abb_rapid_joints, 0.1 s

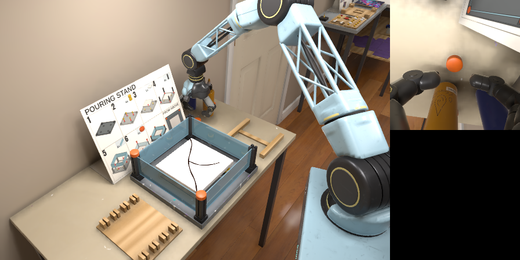R joints 50 53 18 84 -25 46 -12, 659 -501 49, -1 -7 -100, 99 -16 0, 42, tips 0 -34 158, 30 122 159, 0 32 160, -30 122 159. Torso joints 551. Base. Camera 251 622 897, 27 -73 -62, -94 -35 0
MoveAbsJ [50.4,52.6,18.4,83.9,-25.4,45.8,-12.2], vmax, fine, tool0;
g_MoveTo 42.2;
Set_thumb [0.0,-33.7,158.2];
Set_index [30.3,121.9,159.5];
Set_middle [0.0,31.8,160.1];
Set_ring [-30.3,122.0,159.4];
Set_torso [550.9];
Set_base [0.0,0.0,0.0];

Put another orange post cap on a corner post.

MoveAbsJ [50.2,53.4,18.1,83.7,-25.6,45.2,-12.1], vmax, fine, tool0;
g_MoveTo 42.5;
Set_thumb [0.0,-33.8,158.1];
Set_index [30.3,125.5,156.1];
Set_middle [0.0,31.1,160.0];
Set_ring [-30.3,125.4,156.1];
Set_base [0.2,0.0,0.0];
